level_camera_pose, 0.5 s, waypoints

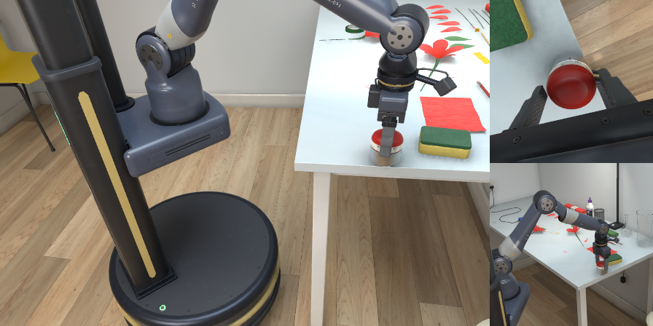R 250 447 643, 0 100 0, -34 0 -94, 75. Camera 1236, -6 60 80, 100 9 0
R562612411500600500466500406075

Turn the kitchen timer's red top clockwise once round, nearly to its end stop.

R563599411500600501466500406106
